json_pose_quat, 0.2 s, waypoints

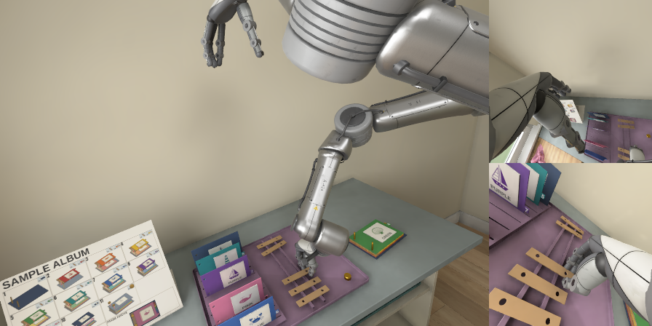R 587 42 26, 0 0 -100, 77 -64 0, 15, tips 16 34 134, 24 65 135, 7 65 135, -11 60 132. L 691 76 706, 0 0 -100, -100 0 0, 104, tips 9 10 133, 25 -112 135, 6 -113 135, -11 -113 131. Base. Camera 379 609 690, 51 -77 -38, -86 -48 -18
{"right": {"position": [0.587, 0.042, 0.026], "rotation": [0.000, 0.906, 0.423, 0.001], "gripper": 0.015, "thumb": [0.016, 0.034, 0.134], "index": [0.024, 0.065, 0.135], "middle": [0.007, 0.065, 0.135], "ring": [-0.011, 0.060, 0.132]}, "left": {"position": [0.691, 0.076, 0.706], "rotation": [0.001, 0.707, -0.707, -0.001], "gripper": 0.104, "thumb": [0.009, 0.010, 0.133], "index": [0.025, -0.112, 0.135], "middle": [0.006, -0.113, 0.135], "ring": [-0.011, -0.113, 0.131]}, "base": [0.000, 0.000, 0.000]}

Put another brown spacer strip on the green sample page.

{"right": {"position": [0.584, 0.040, 0.052], "rotation": [0.001, 0.910, 0.415, 0.000], "gripper": 0.000, "thumb": [0.017, 0.053, 0.127], "index": [0.023, 0.054, 0.131], "middle": [0.006, 0.058, 0.132]}, "left": {"rotation": [0.000, 0.707, -0.707, -0.001]}}
